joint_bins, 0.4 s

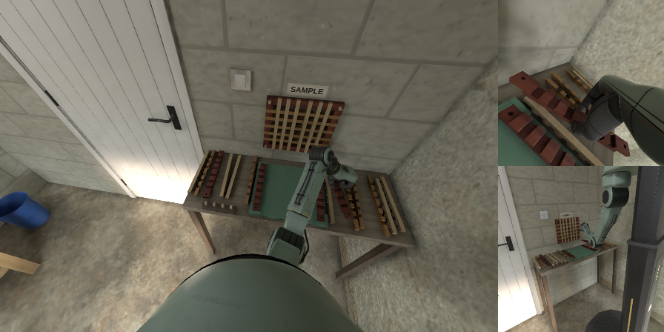R joints 26 31 82 -37 -89 54, 617 -397 87, 1 -10 -99, 4 -99 10, 13, tips 20 33 149, 21 77 150, 8 53 77, -14 50 69. Torso joints 619. Base. Head 1 49. Camera 108 1 796, 66 1 -76, 2 -100 0

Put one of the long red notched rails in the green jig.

120 118 147 161 149 72 0 128 128 128 128 128 128 128 129 128 128 130 127 128 128 128 128 128 128
